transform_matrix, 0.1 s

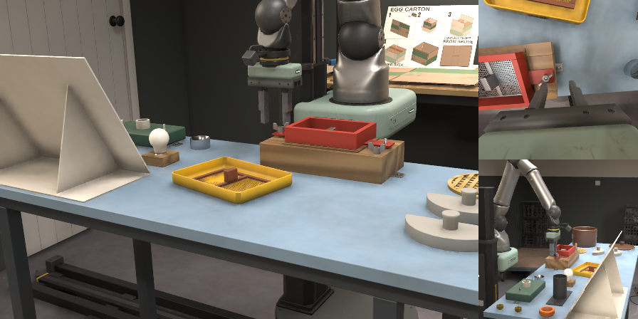R -15 -362 90, 0 0 -100, -100 0 0, 43. Base. Camera 646 -1536 385, -52 81 -28, 84 53 -4
matrix: -0.003 -1.000 -0.003 -0.015 -1.000 0.003 0.000 -0.362 0.000 0.003 -1.000 0.090; gripper: 0.043
base: 0.000 0.000 0.000

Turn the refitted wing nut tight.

matrix: 0.000 -1.000 0.000 -0.005 -1.000 0.000 0.002 -0.376 -0.002 0.000 -1.000 0.090; gripper: 0.044
